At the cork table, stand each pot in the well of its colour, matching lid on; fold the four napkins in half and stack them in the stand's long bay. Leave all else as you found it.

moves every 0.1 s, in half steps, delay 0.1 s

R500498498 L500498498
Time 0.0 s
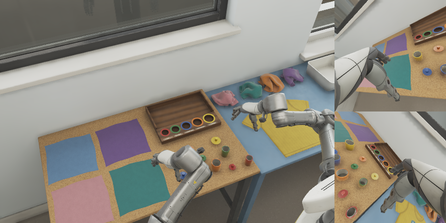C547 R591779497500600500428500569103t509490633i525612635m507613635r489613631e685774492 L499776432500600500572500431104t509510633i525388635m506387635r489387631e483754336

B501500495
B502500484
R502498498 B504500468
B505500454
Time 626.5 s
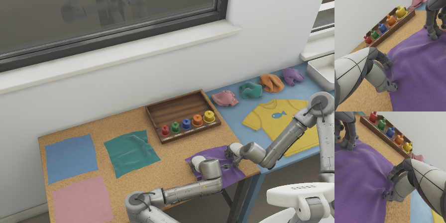C547 R579827476500600500463500593045t513519635i525578636m506584636r489566631e658723469 L537827460499600501537501407054t513486634i525413636m506418635r489434631e468788394

Rt500502499i500494500r500495500 Lt501494500i500505500m500505500r500505500
Ri500494500r500495500 Lt501494500i500505500m500505500r500505500
Ri500494500r500495500 Lt501494500i500505500m500505500r500506500
Ri500493500m500501500r500495500 Lt501493500i500506500m500505500r500506500
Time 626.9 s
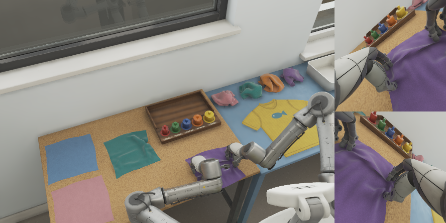C547 R579827476500600500463500593041t514520634i525572636m506583635r489560631e658723469 L537827460499600501537501407049t513484634i525416636m506421635r489440632e468788394

Rt501509499i499495498m500497499r500512500 Li500506500m500505500r500506500
Rt502522495i498488495m500492498 Lt501493500i500507500m500506500r500505500
Rt503533490i498482493m500489497r500511500 Lt501493500i500507500m500506500
Rt503532489i498484494m500490498r500502500 Lt501493500i500508499m500506499
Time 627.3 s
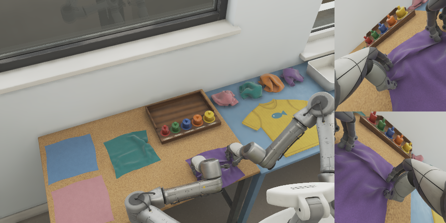C547 R579827476500600500463500593029t515527633i524565634m506580634r489567632e658723469 L537827460499600501537501407042t514480634i525419636m507425636r489448632e468788394

Rt501519493i499489497m500492499r500497500 Lt501492500i500509499m500506499
Rt501517493i499488496m500494499r500496500 Lt501492500i499504500m500506500
Rt501518492i498486495m500495499r500496500 Lt501492500i499499500m500505500
Rt501519492i497485495m500495500r500495500 L500508500t501491500m500505500
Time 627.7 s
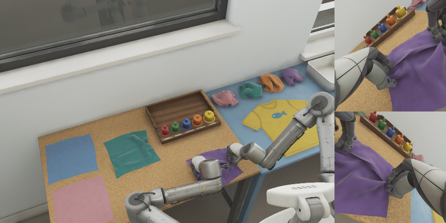C547 R579827476500600500463500593002t518545629i524558633m506569632r489567632e658723469 L537827459500600500537501407030t514476635i525427636m507432635r489449632e468788394

Rt501519492i497484495m500495500 Lt502490499m500505500
Rt501521491i498483494r500496500 Lt502488499m500505500
Rt502523490i498482493m500494499r500496500 Lt502488499m500505500
Rt502524489i498481492r500496500 Lt502488499m500505500
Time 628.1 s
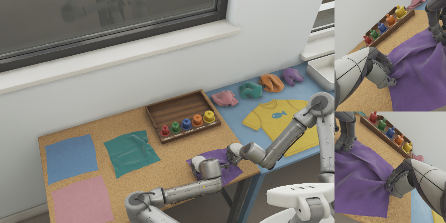C547 R579827476500600500463500593000t518544631i523557634m506565633r489562632e657723469 L537827459500600500537500407027t514475635i524425636m507438635r489449632e468787394

Rt502525488m500494498r500497500 Lt502486499m500505500
Rt502526488i496480491m500493498r500497500 Lt503485499m500505500
Rt503526488 Lt503484498m500506500
Rt503527488i496479491 Lt503482498
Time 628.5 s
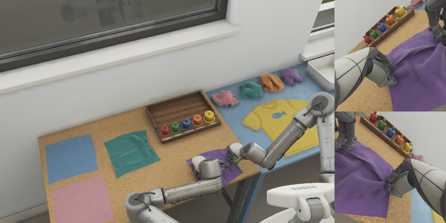C547 R579827476500600500463500593000t518544631i524556635m507564633r489557632e657723469 L537827459500600499537499407022t514473637i524425636m507445636r489449632e468787394

Rt503527487m499493497r500498500 Lt503481498
Rt503528487i495479491m499492497 Lt503480498
Rt503528486i494479490r500498500 Lt504478497
Rt503529486i494479490r500498500 Lt504469492i500508498m499504498r500495500
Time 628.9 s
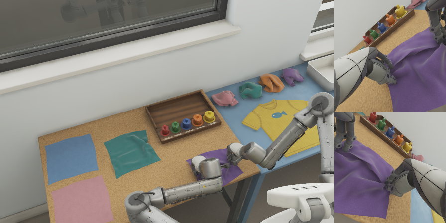C547 R579827476500600500463500593000t518545632i526555636m506559632r489555632e658723469 L538827459500600499537499407018t515471638i524425636m507449636r489449632e468787394

Rt503529486i494478490m500496499 Lt506457485i499516496m499507496
Rt503529486 Lt507452477i498520494m499510494
Rt503530485i494478489r500498499 Lt506458479
Rt504531484m500496498 Lt505464481i499508497
